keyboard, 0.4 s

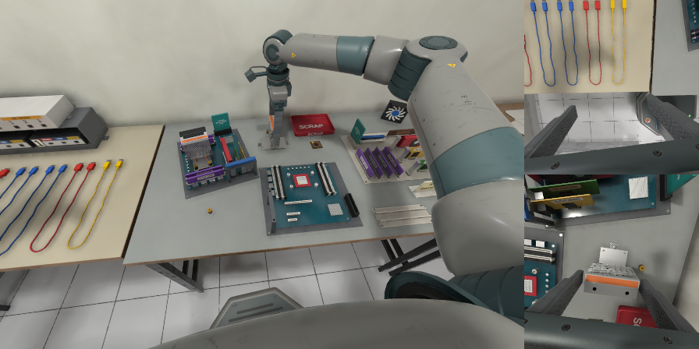R 47 467 601, 0 100 0, -10 0 100, 103. L -555 257 190, 0 100 0, 97 0 23, 128. Base. Head -12 52. Camera 563, 0 79 62, 100 0 0

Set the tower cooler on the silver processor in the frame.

R> d1 r3 s1 x28
